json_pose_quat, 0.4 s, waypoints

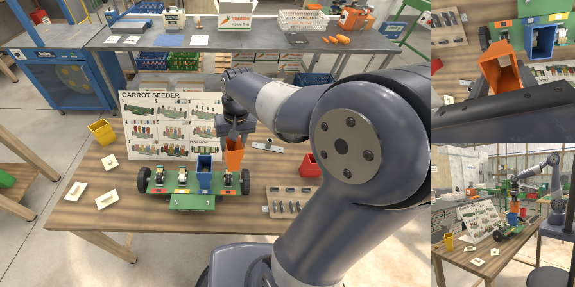R 415 116 241, -1 -1 -100, -19 98 -1, 51. Base. Camera 18 157 716, 65 2 -76, 4 -100 0
{"arm": {"position": [0.415, 0.116, 0.241], "rotation": [0.003, 0.097, -0.995, 0.004], "gripper": 0.051}, "base": [0.000, 0.000, 0.000]}

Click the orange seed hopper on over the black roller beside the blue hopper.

{"arm": {"position": [0.395, 0.123, 0.222], "rotation": [0.005, 0.010, -1.000, 0.000], "gripper": 0.041}}
